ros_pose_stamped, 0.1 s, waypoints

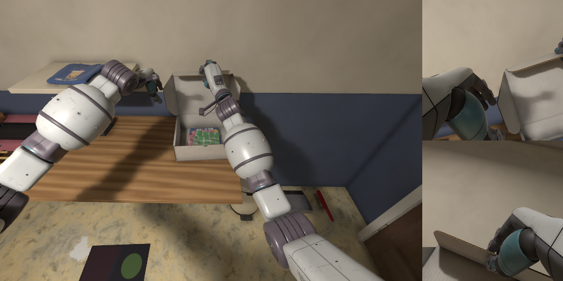R 977 32 1148, 89 35 -30, 31 4 95, 0, tips 21 47 154, 30 65 155, 7 66 153. L 918 231 1084, 35 -22 -91, -93 -17 -32, 51, tips 22 -22 153, 30 -94 154, 6 -94 154. Base. Head 0 43. Camera 163 -1 1504, 73 0 -68, 0 -100 0
right_pose: {position: {x: 0.9770, y: 0.0315, z: 1.1483}, orientation: {x: 0.480, y: 0.648, z: 0.502, w: 0.313}}
right_gripper: {position: 0.0000}
right_thumb: {thumb_x: 0.0209, thumb_y: 0.0467, thumb_z: 0.1535}
right_index: {index_x: 0.0298, index_y: 0.0649, index_z: 0.1546}
right_middle: {middle_x: 0.0066, middle_y: 0.0658, middle_z: 0.1528}
left_pose: {position: {x: 0.9175, y: 0.2310, z: 1.0843}, orientation: {x: -0.735, y: 0.644, z: -0.211, w: 0.034}}
left_gripper: {position: 0.0510}
left_thumb: {thumb_x: 0.0217, thumb_y: -0.0223, thumb_z: 0.1531}
left_index: {index_x: 0.0300, index_y: -0.0937, index_z: 0.1542}
left_middle: {middle_x: 0.0061, middle_y: -0.0937, middle_z: 0.1544}
base: {forward: 0.0000, left: 0.0000, turn_left: 0.000}
head: {pan: -0.001, tilt: 0.752}

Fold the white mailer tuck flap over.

right_pose: {position: {x: 0.9773, y: 0.0341, z: 1.1338}, orientation: {x: 0.466, y: 0.640, z: 0.514, w: 0.330}}
right_thumb: {thumb_x: 0.0224, thumb_y: 0.0587, thumb_z: 0.1499}
right_index: {index_x: 0.0292, index_y: 0.0534, index_z: 0.1501}
right_middle: {middle_x: 0.0068, middle_y: 0.0611, middle_z: 0.1508}
left_pose: {position: {x: 0.9184, y: 0.2314, z: 1.0833}, orientation: {x: -0.735, y: 0.643, z: -0.211, w: 0.034}}
left_gripper: {position: 0.0508}
left_thumb: {thumb_x: 0.0215, thumb_y: -0.0219, thumb_z: 0.1532}
left_index: {index_x: 0.0297, index_y: -0.0933, index_z: 0.1546}
left_middle: {middle_x: 0.0061, middle_y: -0.0936, middle_z: 0.1545}
base: {forward: 0.0000, left: 0.0006, turn_left: 0.000}
head: {pan: -0.003, tilt: 0.752}
